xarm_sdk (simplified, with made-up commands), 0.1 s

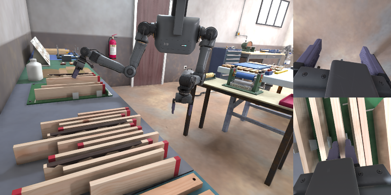R 202 -758 126, 25 -40 -88, -85 -53 0, 17. L 460 53 26, 0 0 -100, 0 -100 0, 94. Base. Camera 1476 -131 489, -93 -4 -35, -7 99 7
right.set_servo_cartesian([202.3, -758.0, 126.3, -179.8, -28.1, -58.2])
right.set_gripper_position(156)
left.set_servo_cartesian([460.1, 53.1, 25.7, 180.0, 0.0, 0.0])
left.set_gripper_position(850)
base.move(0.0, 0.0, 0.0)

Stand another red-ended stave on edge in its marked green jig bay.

right.set_servo_cartesian([200.1, -754.3, 102.5, -179.9, -28.1, -58.3])
right.set_gripper_position(4)
left.set_servo_cartesian([460.2, 53.3, 25.7, 180.0, 0.0, 0.0])
base.move(0.1, 0.2, 0.0)
